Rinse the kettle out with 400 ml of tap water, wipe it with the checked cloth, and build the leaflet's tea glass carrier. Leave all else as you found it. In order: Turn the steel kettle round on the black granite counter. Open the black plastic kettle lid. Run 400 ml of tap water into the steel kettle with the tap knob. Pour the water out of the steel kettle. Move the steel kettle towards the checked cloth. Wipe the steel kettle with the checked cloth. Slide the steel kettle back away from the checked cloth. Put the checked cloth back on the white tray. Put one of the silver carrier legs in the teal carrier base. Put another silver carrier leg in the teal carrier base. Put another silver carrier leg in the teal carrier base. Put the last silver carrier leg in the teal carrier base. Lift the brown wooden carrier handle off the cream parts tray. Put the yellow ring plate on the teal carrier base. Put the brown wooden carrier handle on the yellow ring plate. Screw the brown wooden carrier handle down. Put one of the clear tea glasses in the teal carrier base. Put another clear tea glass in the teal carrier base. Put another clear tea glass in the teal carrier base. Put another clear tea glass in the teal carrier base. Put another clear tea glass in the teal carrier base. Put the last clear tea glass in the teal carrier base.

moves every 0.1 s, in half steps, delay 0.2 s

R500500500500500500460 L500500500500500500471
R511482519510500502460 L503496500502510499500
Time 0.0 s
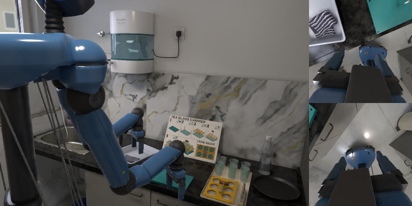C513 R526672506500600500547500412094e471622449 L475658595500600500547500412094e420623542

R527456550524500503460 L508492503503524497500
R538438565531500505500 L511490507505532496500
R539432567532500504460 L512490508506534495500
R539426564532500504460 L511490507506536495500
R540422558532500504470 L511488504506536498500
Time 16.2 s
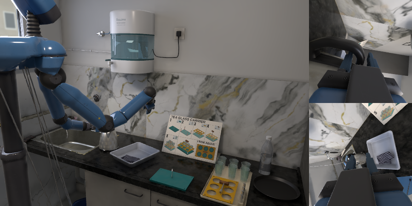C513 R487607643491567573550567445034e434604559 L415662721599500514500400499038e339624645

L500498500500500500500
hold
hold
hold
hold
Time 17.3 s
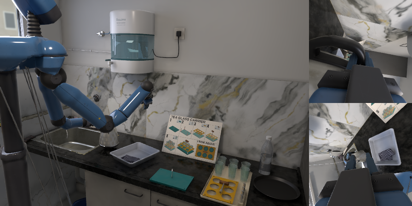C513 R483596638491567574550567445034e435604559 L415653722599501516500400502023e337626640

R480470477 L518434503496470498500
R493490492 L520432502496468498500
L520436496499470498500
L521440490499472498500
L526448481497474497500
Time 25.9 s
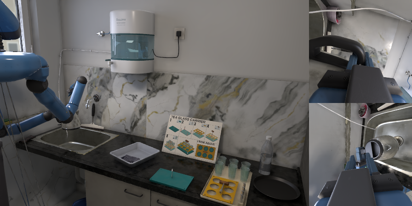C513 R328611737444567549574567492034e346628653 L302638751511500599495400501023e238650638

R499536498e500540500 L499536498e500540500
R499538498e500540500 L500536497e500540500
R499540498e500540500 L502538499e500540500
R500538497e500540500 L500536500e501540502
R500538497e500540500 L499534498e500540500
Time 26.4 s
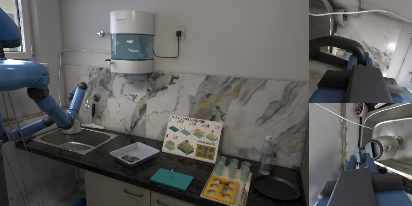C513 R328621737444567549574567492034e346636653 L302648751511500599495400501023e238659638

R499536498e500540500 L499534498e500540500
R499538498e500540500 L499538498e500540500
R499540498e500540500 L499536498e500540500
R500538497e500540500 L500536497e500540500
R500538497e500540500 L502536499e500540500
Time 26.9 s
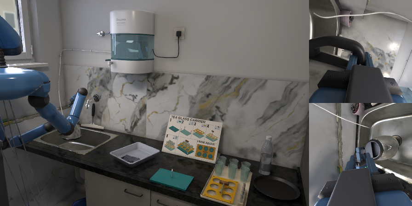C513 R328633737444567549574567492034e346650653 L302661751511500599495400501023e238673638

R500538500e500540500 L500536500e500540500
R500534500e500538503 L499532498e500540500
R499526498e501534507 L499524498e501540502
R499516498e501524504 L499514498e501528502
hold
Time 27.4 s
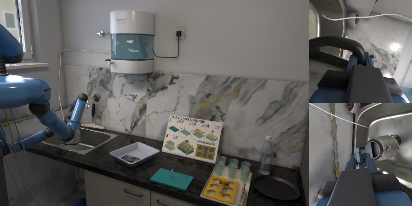C513 R328643737444567549574567492034e346659653 L302671751511500599495400501023e238682638

hold
R499500496
hold
hold
R518524521 L512498516
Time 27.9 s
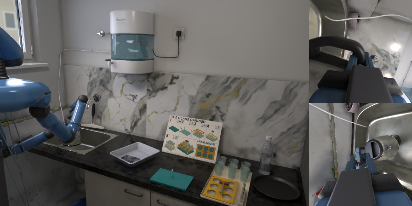C513 R328645737444567549574567492034e346662654 L302673751511500599495400501023e238685638

R535548541 L523496536
R533560548500502500500 L526496546500502497500
R519564547 L524498540
R491562542 L514498522
R467554536
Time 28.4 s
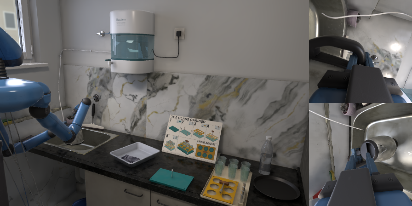C513 R334654745445567549574567491034e348661654 L306673758511500599495400500023e243684644

R473532521
R490510503
hold
hold
hold
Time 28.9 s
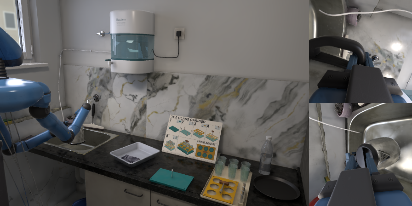C513 R330665753445568549574567491034e346661654 L308673761512500599495400501023e245683646

hold
hold
hold
hold
R497498500
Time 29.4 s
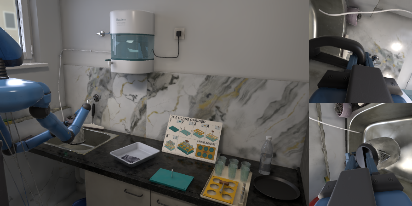C513 R330665752445567549574567491034e345662654 L308673761512500599495400501023e245683646

hold
hold
hold
R494506502
R487514506
R482518507
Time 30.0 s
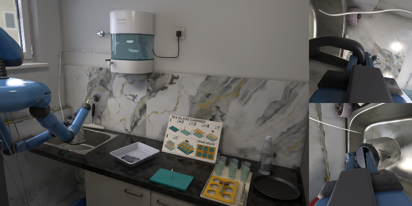C513 R330665753445567549574567491034e345662654 L308673761512500599495400501023e245683646

R484516509500502500500
R482516507
R482514507
R487504503501500492500
R490494501498500483500
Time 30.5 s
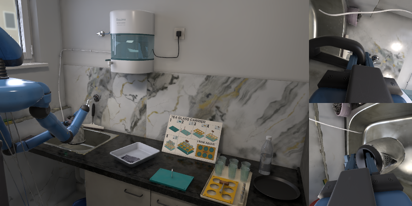C513 R326670755445568549574567491034e343662654 L308673761512500599496400501023e245683646

R490486501498500476500
R490482501497500471500
R487480500497500469500
R487478500497498466500
R484482500497498466500
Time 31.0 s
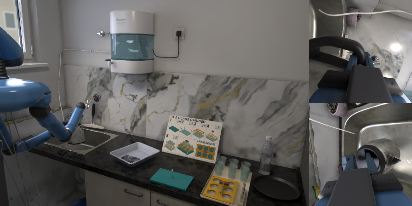C513 R324669756461579547586549489035e337659658 L307673761511500599494400501023e245683646

R482484500497500466500
R482486500496500464500
R482488500494498466500
R480490501495498467500
R479492500497500466500 L506492498
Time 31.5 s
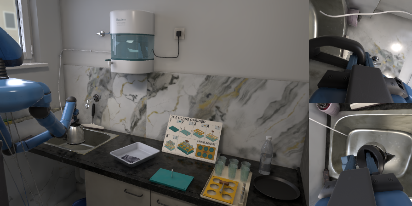C513 R322665756489589544597519487035e330655662 L307673761511500599495400501023e245683646

R479494500497500466500
R479496500494500466500
R479496500494500466500
R479500500495498467500
R479502500497498466500
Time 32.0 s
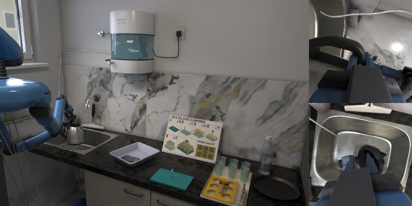C513 R318662757520589540598483487035e318650665 L307674761511501599496400501023e245683646

R479502500497500466500
R476500500495500470500
R473492497495500473500
R468476493497500481500
R460460490499500493500
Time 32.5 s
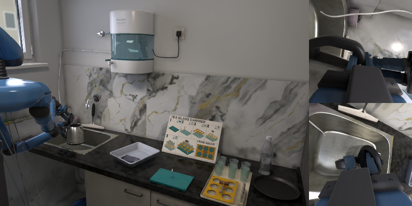C513 R314661757550579536586451489035e307646666 L307674761511501599496400501023e245683646

R468466490
R490486495500500500500
hold
hold
hold
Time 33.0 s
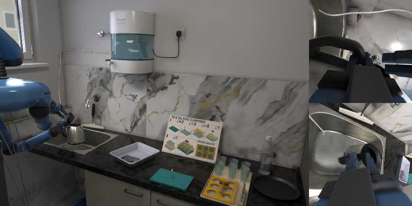C513 R307655756557574535581443490034e301642666 L308673761512500599495400500023e245683646

hold
R495460488
R495428485503500500532 L501496502499500498500
R515444511515502505500 L511500525493500501500
R539478543529506512500 L522504550489500502500
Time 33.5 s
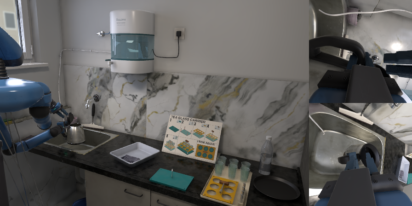C513 R307652755557574535581443490034e301641667 L308673761512500599495400501023e245683646

R554494557531506515500 L528506560487500503500
R555494555534504515500 L528508560485500505500
R551488551534504515500 L527506559485500505500
R549482545534506515500 L525502557485500505500
R548478541536506517500 L524502556483500504500
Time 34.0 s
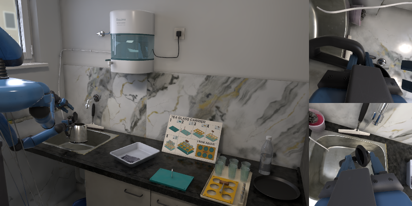C513 R317644766551570551586456474064e308642669 L313675774511510599501401510023e253679656

R548480538534504515500 L525504557483500504500
R551478535534504515500 L527506559485500505500
R553474531534504518500 L524506553485502505500
R552470527534504518500 L515500529490502501500
R545470522531504515500 L504496507
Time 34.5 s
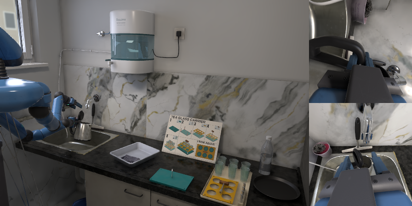C513 R331639777544557569589481459066e317645668 L320677791509524597508403524023e264667672

R528478511519502507500
R508490501507500502500 L499494496499500498500
hold
hold
hold
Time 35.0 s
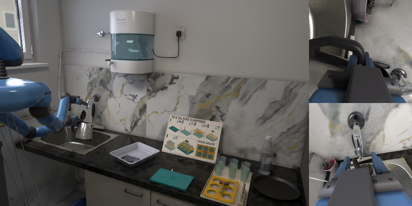C513 R341634783540546579589500455066e324648668 L322678795509529595510404528023e267663676

hold
hold
R508514519
R518530543
R522528544
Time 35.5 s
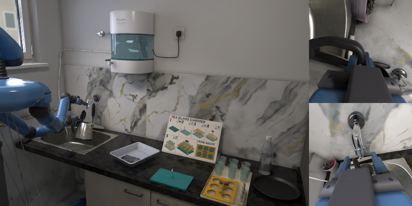C513 R341634783540546579589500455066e324648668 L322678795509529595510404528023e267663676

R521522537
R517518533
R515514529
R509506516
hold
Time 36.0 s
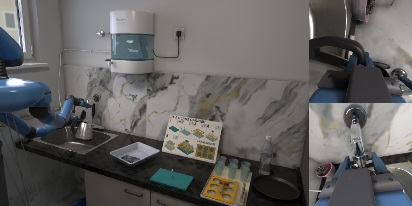C513 R347642795540546579589500455066e326642672 L322678795509529595510404528023e267663676

R499498498
R499498498500500500496
hold
hold
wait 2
R500496497500500500496
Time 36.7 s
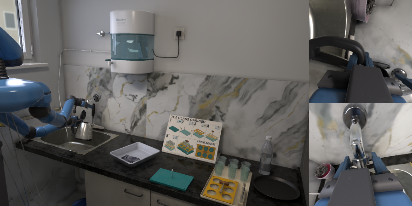C513 R347643796540546579589500455066e327639673 L322678795509529595510404528023e267663676

hold
R500498497500500500496
R499498498
R499498498500500500496
hold
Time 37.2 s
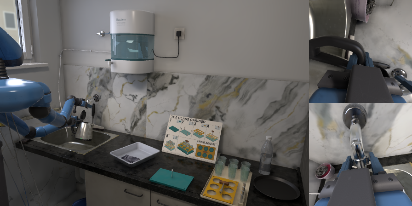C513 R348643796540546579589500455054e327639673 L322678795509529595510404528023e267663676

R500498497500500500496
hold
R499498498500500500496
hold
R499498498500500500496
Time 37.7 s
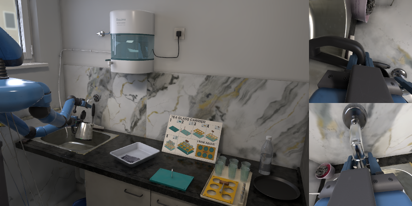C513 R348643796540546579589500455046e327639673 L322678795509529595510404528023e267663676

hold
hold
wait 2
R496498501504486507500
R494498502506472513500
R494498502509468516505
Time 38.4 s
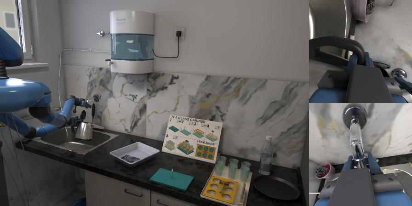C513 R348643796539546580590500456044e327639673 L322678795509529595510404528023e267663676

R496498501509468516500
R496498501509470516500
R496498501509470516500
R496498501509468516500
R494498500509468516500
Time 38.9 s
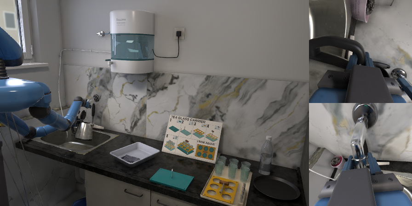C513 R346642797505544590598515487044e336645670 L322678795509528595510404528023e267663676

R497498500509470516500
R497498500509470516500
R497498500509470516500
R499498498507472515500
R502500499503484510500
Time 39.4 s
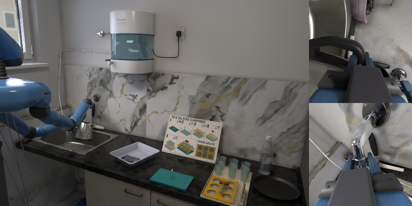C513 R344642797470535589593530520044e345644669 L322678794509528595510404528023e267663676

R503500500501496504500
L500496500
hold
hold
hold
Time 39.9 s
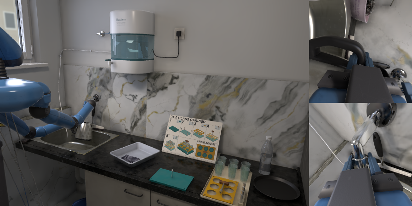C513 R343642796459530586589534531044e349641670 L322678795509528595510404528023e267663676

hold
hold
hold
hold
L502498499497500497500
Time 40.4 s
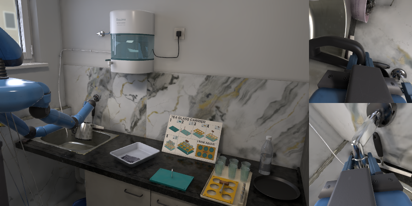C513 R343642796459530586589534531044e349641670 L322678795509528595510404528023e267663676

hold
hold
hold
hold
hold
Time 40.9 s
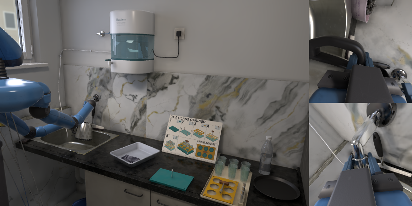C513 R343642796459530586589534531044e349641670 L322678795509529595509405528023e267663676

hold
hold
hold
hold
hold
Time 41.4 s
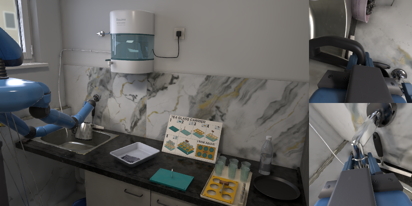C513 R343642796459530586589534531044e349641670 L322678795509529595510405528023e267663676

hold
hold
hold
hold
hold
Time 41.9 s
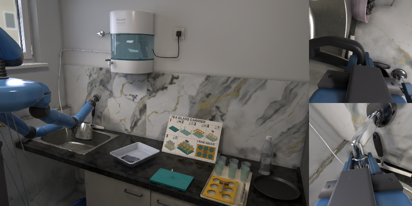C513 R343642796459530586589534531044e349641670 L322678795509529595510405528023e267663676

hold
hold
hold
hold
hold
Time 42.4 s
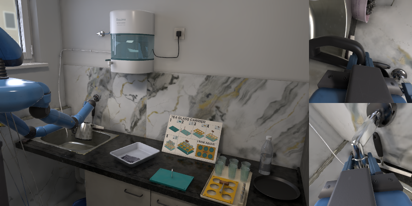C513 R343642796459530586589534531044e349641670 L322678795509529595510405528023e267663676

hold
hold
hold
hold
hold
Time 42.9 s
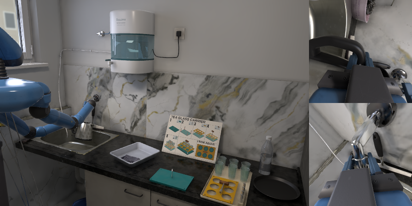C513 R343642796459530586589534531044e349641670 L322678795509529595510405528023e267663676

hold
hold
hold
hold
hold
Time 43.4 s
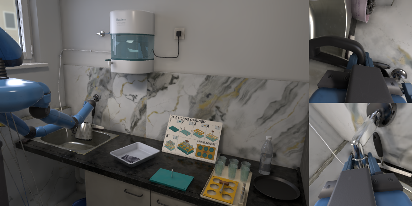C513 R343642796459530586589534531044e349641670 L322678795509529595510405528023e267663676

hold
hold
hold
hold
hold
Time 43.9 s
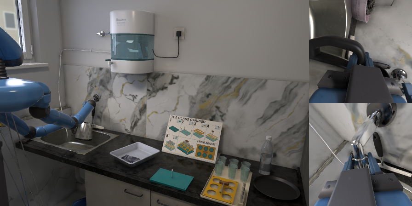C513 R343642796459530586589534531044e349641670 L322678795509529595510405528023e267663676

hold
hold
hold
hold
hold
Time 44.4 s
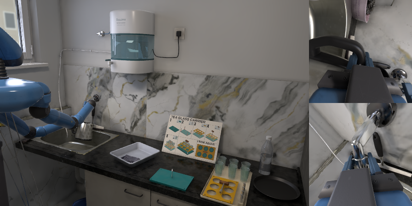C513 R343642796459530586589534531044e349641670 L322678795509529595510405528023e267663676

hold
hold
hold
hold
hold
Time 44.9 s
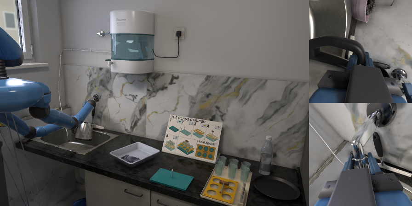C513 R343642796459530586589534531044e349641670 L322678795509529595510405528023e267663676

hold
hold
hold
hold
hold
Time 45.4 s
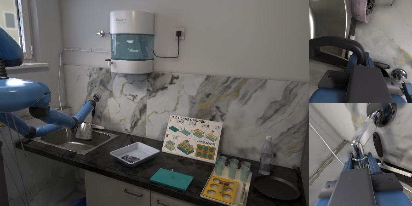C513 R343642796459530586589534531044e349641670 L322678795509529595510405528023e267663676

hold
hold
hold
hold
hold
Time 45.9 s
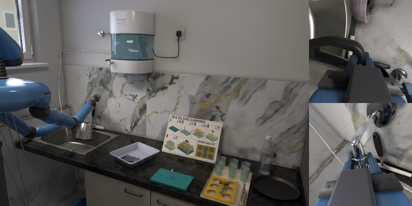C513 R343642796459530586589534531044e349641670 L322678795509529595510405528023e267663676

hold
hold
hold
hold
hold
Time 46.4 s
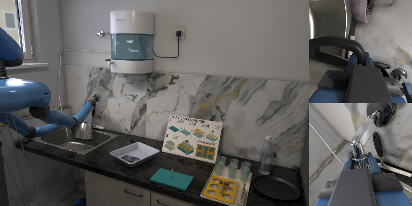C513 R343642796459530586589534531044e349641670 L322678795509529595510405528023e267663676

hold
hold
hold
hold
hold
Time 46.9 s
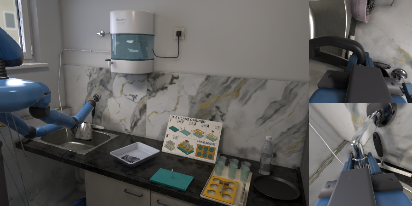C513 R343642796459530586589534531044e349641670 L322678795509529595510405528023e267663676

hold
hold
hold
hold
hold
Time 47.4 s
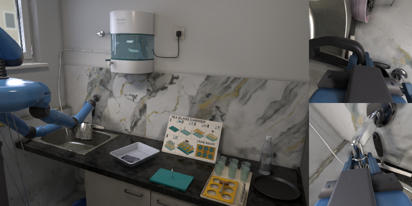C513 R343642796459530586589534531044e349641670 L322678795509529595510405528023e267663676

hold
hold
hold
hold
hold
